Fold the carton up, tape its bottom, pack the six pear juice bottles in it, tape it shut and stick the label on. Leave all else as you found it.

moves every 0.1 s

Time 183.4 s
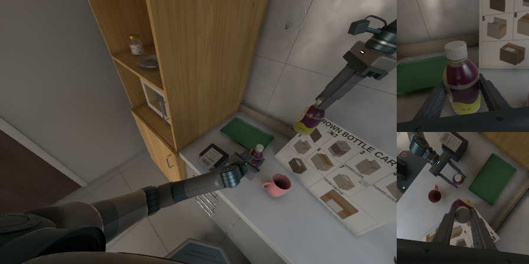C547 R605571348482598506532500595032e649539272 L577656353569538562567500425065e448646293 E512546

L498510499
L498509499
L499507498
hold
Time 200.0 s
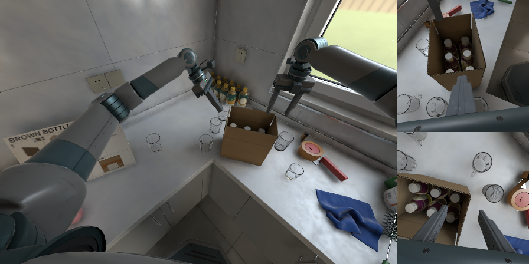C547 R592604376500600501597501476070e628548298 L527604383559578481469500405000e423575345 E512546

R501499498499508499505
hold
R500499499500501500497
hold
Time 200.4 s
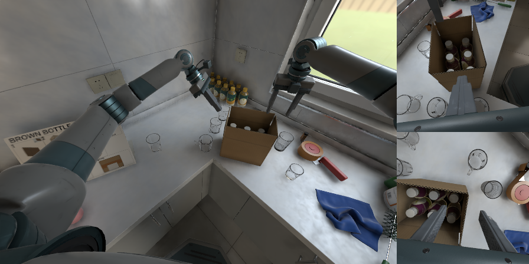C547 R593604376500600500595500470071e628548299 L526604384561577480469500405000e421576344 E512546

hold
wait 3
L500499499
R500499499 L502500498
hold
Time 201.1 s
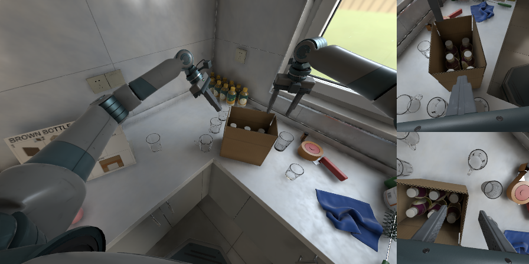C547 R593604376500600500595500470071e628548299 L527604384561577480469500405000e422576344 E512546

hold
hold
hold
R499506498 L499506499
R499514498 L499514499
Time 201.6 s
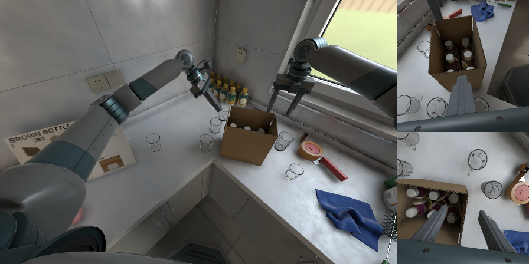C547 R593605376500600500595500470071e628548299 L527605383561577480469500405000e422576345 E512546

R500527498 L500527499
R500536499 L500536499
R500537499 L500536498
R499529499 L500529498
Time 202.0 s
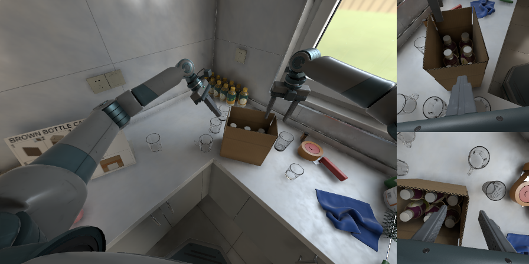C547 R593614376500600499595500470071e628554298 L527614383561577480469500405000e422581343 E512546

R493518500 L505518497
R486508502 L512508495
R475503506 L525503491
R467502509 L537502487
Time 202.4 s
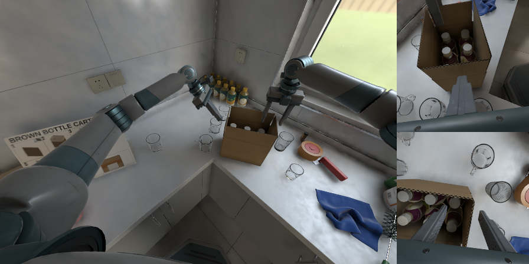C547 R590619377500600500595500470071e626556300 L530619383561577480469500405000e424584343 E512546

R462506511e472501521 L545508484
R462512511e471505520 L547516484e535509502
R465520510 L541525486e530512499
R470527508 L532530489
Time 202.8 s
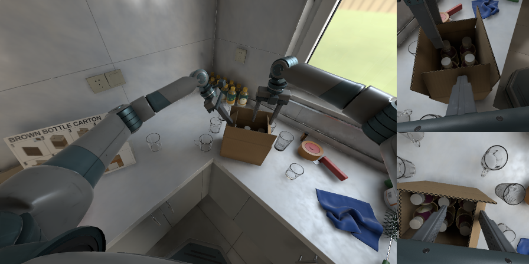C547 R579621381501600499595499469072e619557306 L543622379561577481469500405000e433585344 E512546

R478526506 L521527492
R485522503501499501530 L513521495
R485514503 L508514496
R485508503500500500540 L504508497
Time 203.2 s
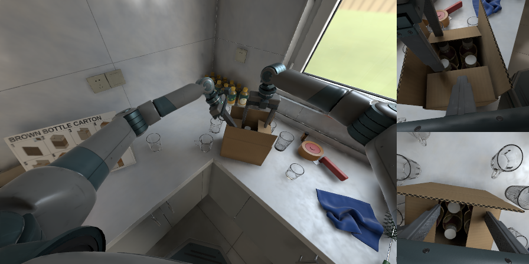C547 R573627383501600500595499470102e615560308 L548629377561577481469500405000e438588343 E512546

R482505504500500501526
R482503504
R484502504
R489502502 L499500499
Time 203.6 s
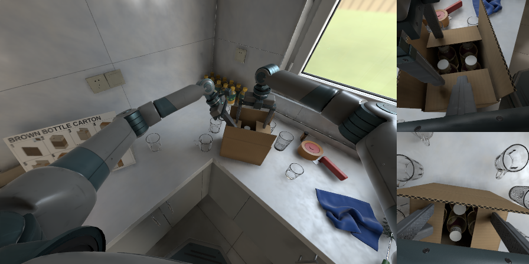C547 R568629384501600499595499470128e610561310 L549630377561577481469500405000e437589343 E512546

R494507501 L492492501
R497512500 L484481502
R498512499 L471466502503499501500
L462454499507498502500
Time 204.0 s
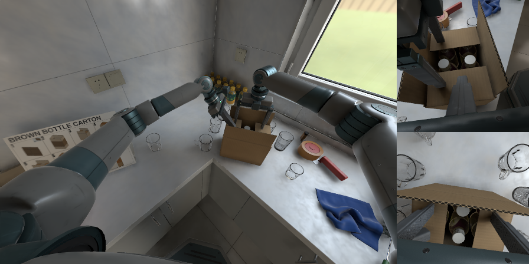C547 R567631384500600500595499470127e609562311 L545626377561577481470500405000e434587343 E512546

L461453487514495505500
L465458474520494507500
L469464462526492510500
L471465454531491511500
